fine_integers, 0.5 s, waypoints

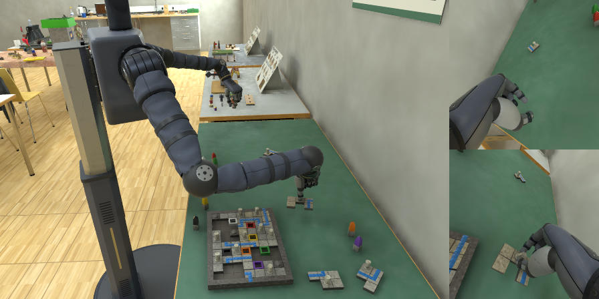R 490 -391 96, 0 -1 -100, 58 81 0, 1, tips 15 36 124, 16 60 125, 6 44 65, -9 41 57, -21 40 52. L 601 399 143, 0 -1 -100, -37 93 0, 8, tips 15 -30 124, 15 -64 126, 6 -43 74, -10 -40 66, -21 -39 60. Base. Camera -73 -1124 732, 33 82 -46, 92 -39 -3
48960,-39083,9561,9604,29855,-84,87,1539,3596,12396,1569,5970,12457,650,4394,6547,-940,4065,5737,-2120,4030,5231,60052,39891,14304,5866,-30848,81,815,1527,-3034,12409,1531,-6363,12569,621,-4335,7417,-996,-4034,6628,-2150,-3878,5983,0,0,0

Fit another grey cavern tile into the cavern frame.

43979,-42213,9536,19663,24387,-51,0,1697,5215,11777,1857,4555,11937,655,4496,6299,-1053,4294,5578,-2140,4180,5033,60006,39900,14254,5666,-30882,-36,820,1536,-3022,12411,1516,-6345,12563,611,-4338,7376,-999,-4039,6631,-2126,-3872,5986,1,-4,3
